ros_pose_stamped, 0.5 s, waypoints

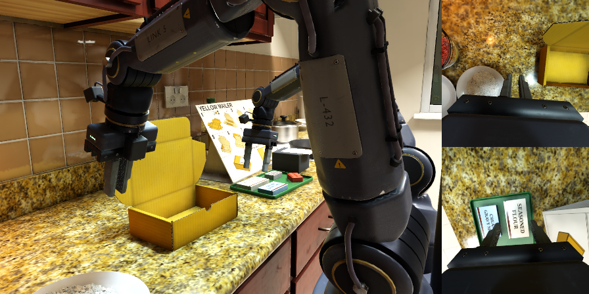R 500 -332 70, 4 24 -97, 98 -18 0, 64. L 484 246 162, 34 -4 -94, -10 -99 0, 13. Base. Camera 5 635 341, 54 -82 -19, -84 -54 -2
right_pose: {position: {x: 0.4999, y: -0.3318, z: 0.0701}, orientation: {x: -0.761, y: -0.637, z: -0.094, w: 0.077}}
right_gripper: {position: 0.0642}
left_pose: {position: {x: 0.4836, y: 0.2465, z: 0.1619}, orientation: {x: 0.983, y: -0.051, z: 0.174, w: 0.009}}
left_gripper: {position: 0.0134}
base: {forward: 0.0000, left: 0.0000, turn_left: 0.000}

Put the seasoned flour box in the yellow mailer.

right_pose: {position: {x: 0.5042, y: -0.3276, z: 0.0312}, orientation: {x: -0.747, y: -0.653, z: -0.092, w: 0.079}}
left_pose: {position: {x: 0.4840, y: 0.2464, z: 0.1617}, orientation: {x: 0.983, y: -0.051, z: 0.174, w: 0.009}}
base: {forward: 0.0000, left: -0.0001, turn_left: 0.000}
